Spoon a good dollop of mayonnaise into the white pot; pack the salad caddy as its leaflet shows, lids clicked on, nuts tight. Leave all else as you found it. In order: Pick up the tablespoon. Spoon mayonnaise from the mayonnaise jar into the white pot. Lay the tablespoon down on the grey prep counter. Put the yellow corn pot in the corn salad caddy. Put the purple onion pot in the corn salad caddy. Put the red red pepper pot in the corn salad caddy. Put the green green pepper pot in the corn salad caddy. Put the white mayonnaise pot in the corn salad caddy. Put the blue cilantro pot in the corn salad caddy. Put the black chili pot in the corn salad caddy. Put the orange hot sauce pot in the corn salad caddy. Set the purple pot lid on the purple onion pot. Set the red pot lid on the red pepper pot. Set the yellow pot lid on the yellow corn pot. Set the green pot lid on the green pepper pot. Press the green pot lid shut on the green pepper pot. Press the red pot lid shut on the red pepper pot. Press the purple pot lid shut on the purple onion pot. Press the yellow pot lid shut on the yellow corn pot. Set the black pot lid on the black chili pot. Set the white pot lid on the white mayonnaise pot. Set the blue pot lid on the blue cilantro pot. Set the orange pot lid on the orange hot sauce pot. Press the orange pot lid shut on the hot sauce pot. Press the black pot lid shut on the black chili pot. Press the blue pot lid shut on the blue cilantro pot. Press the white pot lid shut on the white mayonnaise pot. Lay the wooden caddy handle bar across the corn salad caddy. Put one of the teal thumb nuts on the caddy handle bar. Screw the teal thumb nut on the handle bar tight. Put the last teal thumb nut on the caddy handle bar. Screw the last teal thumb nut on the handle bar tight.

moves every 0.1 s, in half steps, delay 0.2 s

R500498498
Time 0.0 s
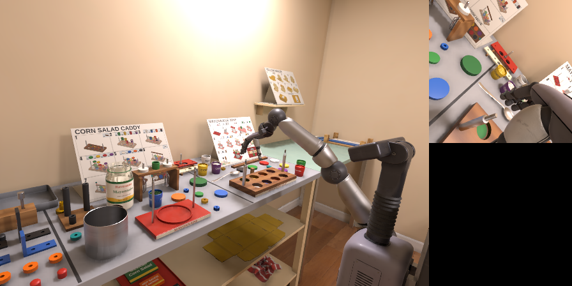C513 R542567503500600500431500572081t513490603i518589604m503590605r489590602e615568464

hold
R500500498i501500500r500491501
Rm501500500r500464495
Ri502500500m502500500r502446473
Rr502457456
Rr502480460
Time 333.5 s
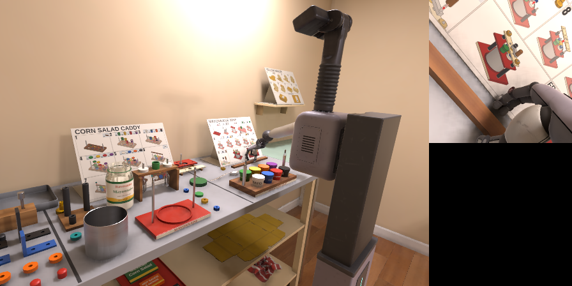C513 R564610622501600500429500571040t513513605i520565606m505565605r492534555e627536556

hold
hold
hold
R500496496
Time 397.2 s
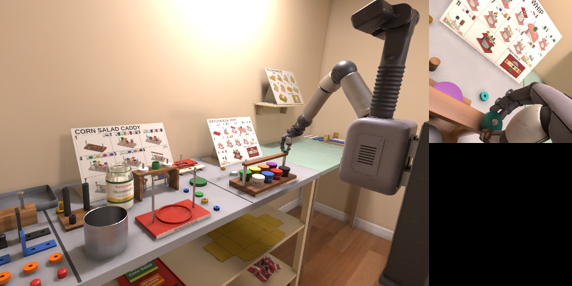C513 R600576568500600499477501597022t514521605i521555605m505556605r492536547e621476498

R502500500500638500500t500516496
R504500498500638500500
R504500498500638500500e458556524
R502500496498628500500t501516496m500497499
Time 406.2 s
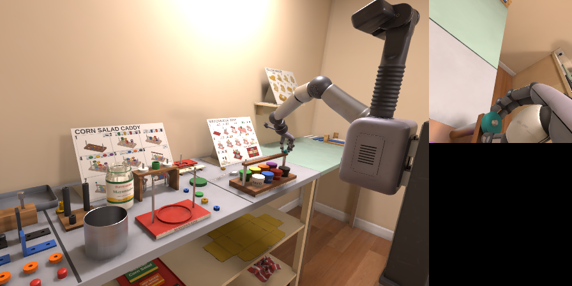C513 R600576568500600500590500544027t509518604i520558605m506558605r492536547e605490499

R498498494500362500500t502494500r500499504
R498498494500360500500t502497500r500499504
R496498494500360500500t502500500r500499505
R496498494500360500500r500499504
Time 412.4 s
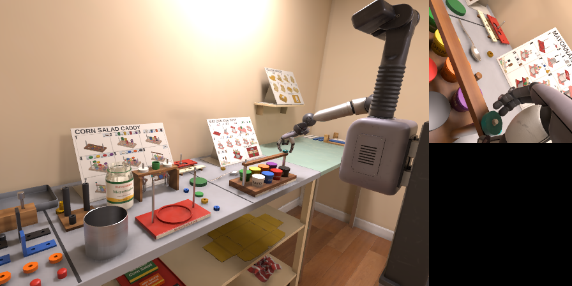C513 R600576568501600500409500541038t512514605i520565605m505565605r492534555e680504523

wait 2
R500498498500508500500
R500498498500514500500
R500498498500514500500
hold
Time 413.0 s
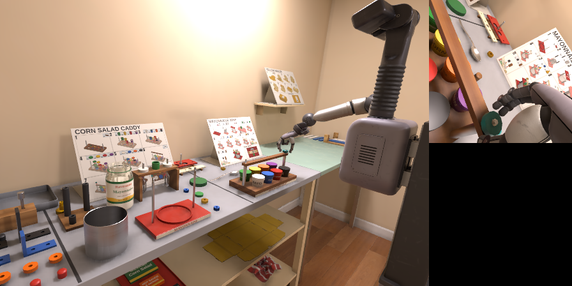C513 R600576568500600500410501543038t512514605i520564606m505565605r492534555e679503523

hold
hold
hold
Rt501505500i500494500m500496500
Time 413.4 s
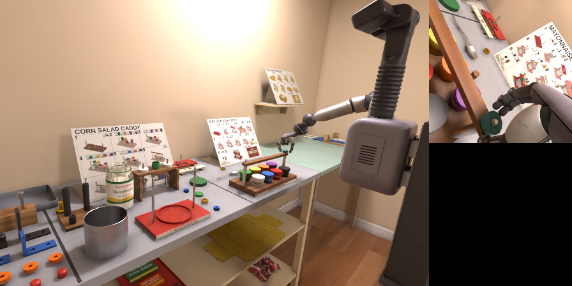C513 R600576568500600500412501547038t512514605i520564606m505565605r492534555e679502523

R498500498t501512500i500488500m500488500
Rt501509498i500495499m500496499
Rt500503500i500496500m500498500
Rt500506499i499495499m500497499
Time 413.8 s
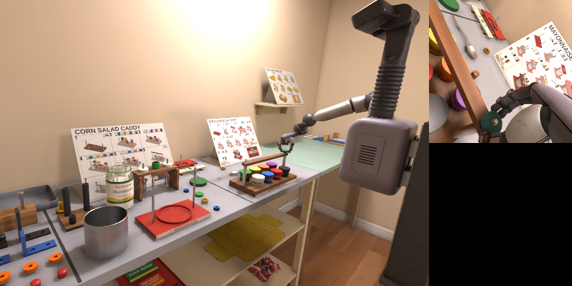C513 R600576568501600500412501547024t513520605i520557606m505557605r492534555e678502523

Rt501518495i498488497m500490497r500500498
Rt503530488i498483494m499485494
Rt504534485i498482493m499485493r500500497
Rm499485494
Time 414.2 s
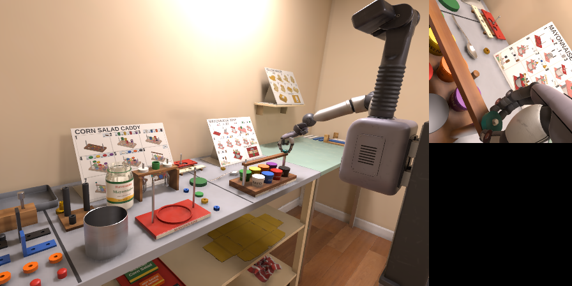C513 R600576568501600500412501547021t513522604i520555605m505556605r492534554e678502523

Rt503532486r500500498
Rr500500498
Rr500500498
Rt502530487i496484494m500486494r500500498
Rt502528488i497485495m500487495r500500498
Rt502527489i497486495m500488495r500501498
R498498500500502500500
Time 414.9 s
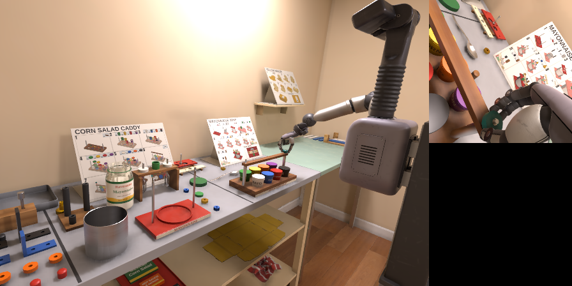C513 R600576568500600500412501547020t513522604i521554605m505556605r492534549e678502523

R498498498500506500500t502526490r500501499
R498500498500520500500r500501499
R498500500500536500500e454438484
R500498500500548500500
R500498500500554500500
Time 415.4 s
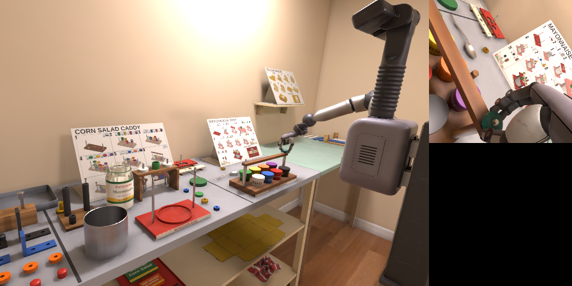C513 R599576568500600500414500552020t512522604i520554605m505556605r492535548e675497522

R500498500500558500500t506527490i498487496r500501499e384408456
R502500502500556500500
R502500502500542500500
Rt512526490i497489496m499486494
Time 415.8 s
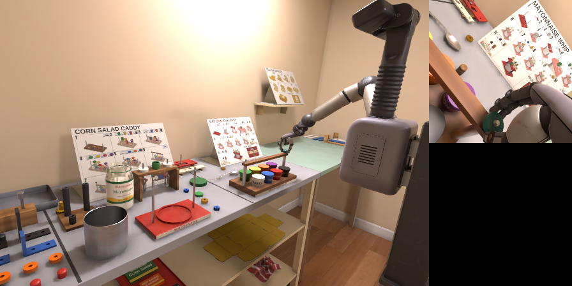C513 R599576567500600499435501576020t506522604i521552605m506557605r492536547e659483516

hold
Rt514524492i497490497m499486495
Rt515524492m499487495
Rt516524492
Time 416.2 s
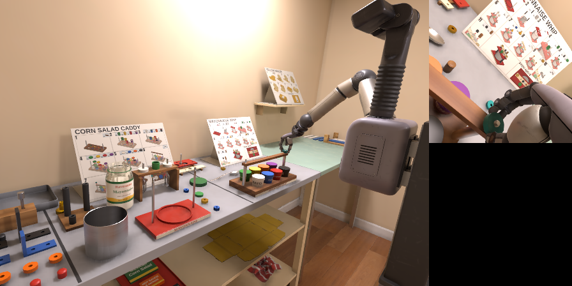C513 R599576567500600499443500582019t505523604i521552605m505557605r492537546e656481515

Rt508512497i498495498m500493498
Rt499500500i500499500m501500500
Rt499499500i500501500m500501500
Rt500498500i500503500m500503500
Rt501497500i500504500m500503500
Rt503492500i499509500m500508500r500499502
R500498498t505490500i498514499m500509500r500499504
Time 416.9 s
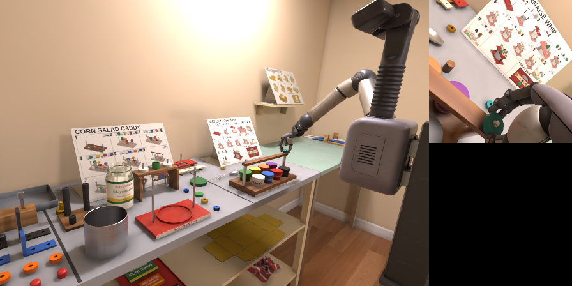C513 R599576568500600500444500583025t505520604i522555606m505559605r492537546e656481515

Rt505493501i498510500m500506500r500499504
Rt505497501r500499505
Rr500499504
R500490498r500499504
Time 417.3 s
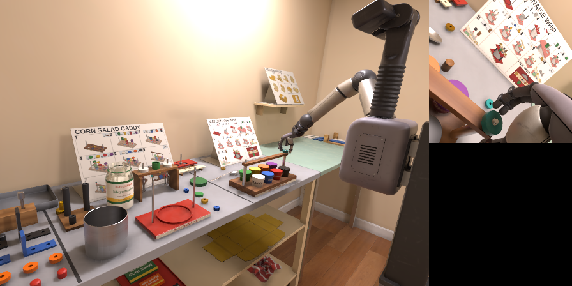C513 R600576568500600499444501583045t510511604i520568605m506568605r492535551e656481515

R500476498r500499503
R498454498
R498432498
R498418498
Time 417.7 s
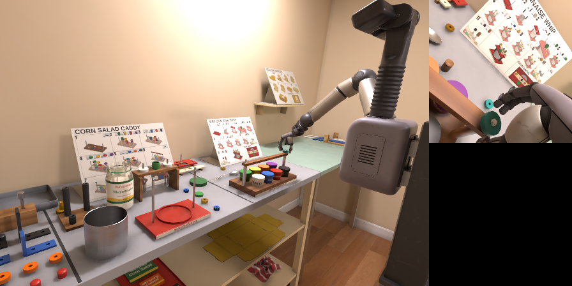C513 R600574568500600499444501583044t512511605i520568606m506568605r492534555e656479513

R500418496
R500434496e550502490
R500458496e532504496
hold
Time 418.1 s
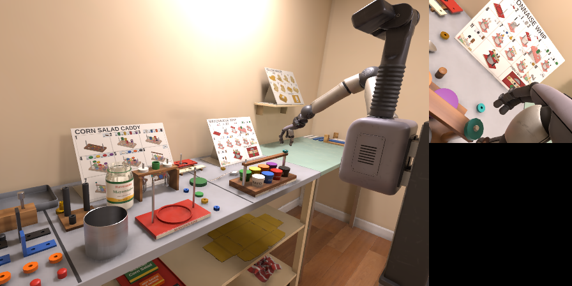C513 R600562568500600500444500583044t512511605i520568606m506568605r492534555e664478510

R498492498
hold
hold
hold
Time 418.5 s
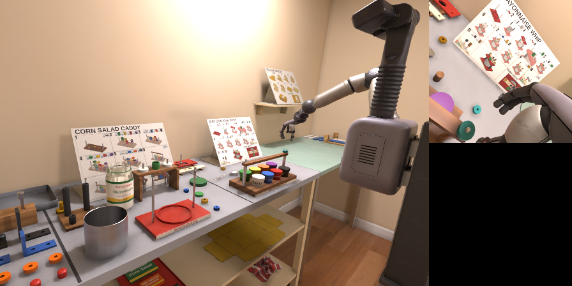C513 R599559568500600499444501583044t512511605i520568606m506568605r492534555e666478510

R496500500
R490502504502500498500e492506508
R478506508e484512516
R464510514502502494500e474518526
R452514520502504494500e464526536
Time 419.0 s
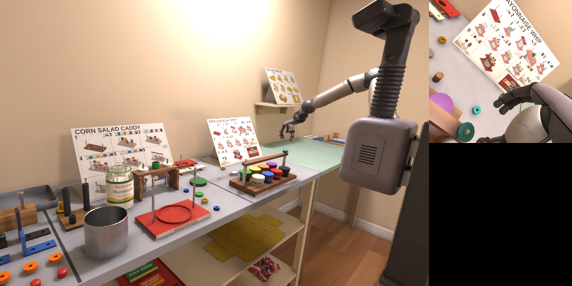C513 R598559569501600500444501583044t512511605i520568606m506568605r492534555e665479511

R440518526504506494500e456536544
R432524532504508494500e450546548
R426530536506512496500e444558552
R422536540506518500500e442570554
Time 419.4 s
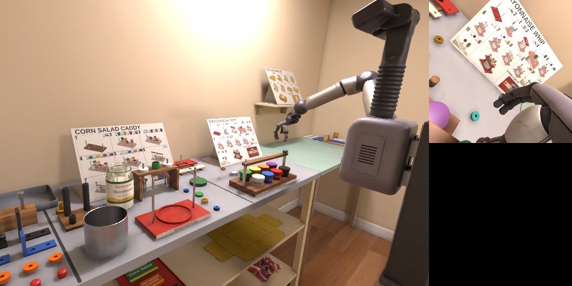C513 R590562573505600501446501584044t512511605i520568606m506568605r492534555e658484517

R424542542504524502500e444580554
R434546546504530506500e448590552
R448552552502538508500e454598548
R466560556502544510500e460604542
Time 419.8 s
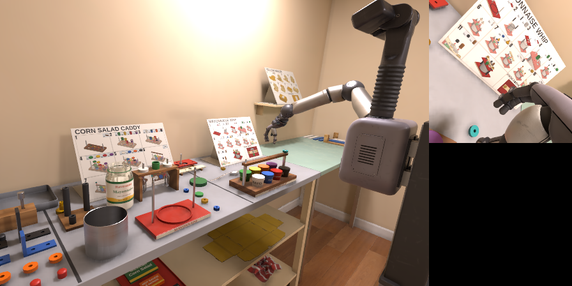C513 R578568580505600503456500590044t512511605i520568606m506568605r492534555e649496526

R486566558500550510500e466608536
R508572558500554508500e474606528
R528576556498558506500e482602520
R544578552498558504500e490594512
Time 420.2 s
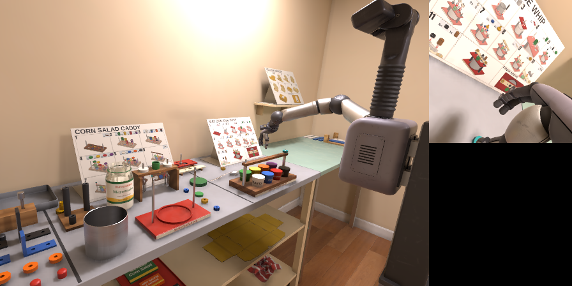C513 R574578589501600502481498598044t512511605i520568606m506568605r492534555e643513532

R556576544498554502500e496584508
R560570536498550500500e500574506
R558560528498542500500e500560502
R550546520498534498500e502544498
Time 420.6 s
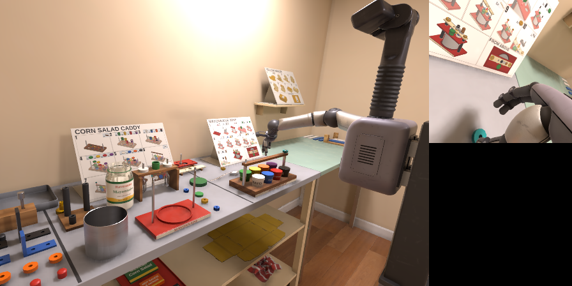C513 R581591597500600500512500599044t512511605i520568606m506568605r492534555e641527534

R536532512500522498500e500530500
R520516504
hold
R502498498500502500500
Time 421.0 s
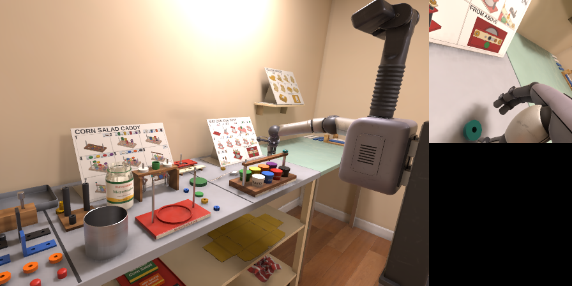C513 R588598600500600500527500596044t512511605i520568606m506568605r492534555e641533534

hold
hold
R500498496
R500504496
R500520496
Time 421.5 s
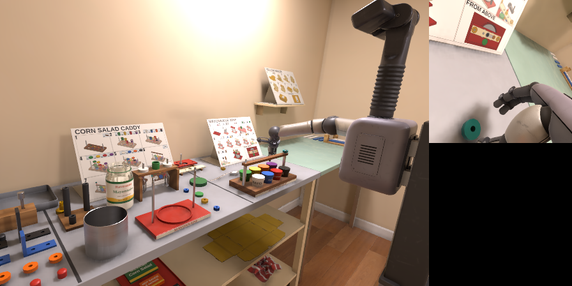C513 R589598600500600499528500596044t512511605i520568606m506568605r492534555e641533534

R498536496
R498550494502500500500
R498554496
R500550496
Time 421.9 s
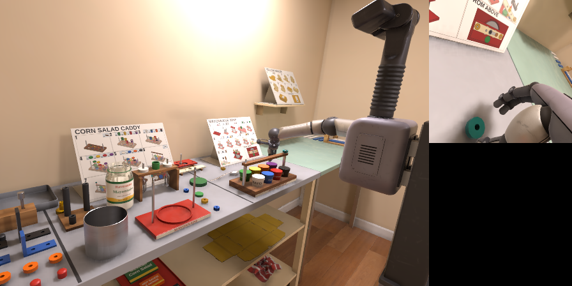C513 R588603600500600500528500596044t512511605i520568606m506568605r492534555e640535534

R500540496
R500524498
hold
hold
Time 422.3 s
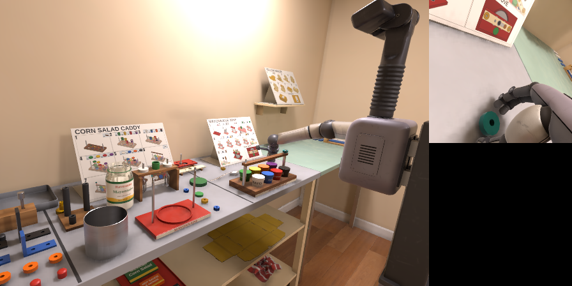C513 R588610600500600500528500596044t512511605i520568606m506568605r492534555e638539533

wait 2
Rt501505500i500495500m500495500
hold
Rt500505500i500495500m500495500
Rt500505500i500494500m500495500
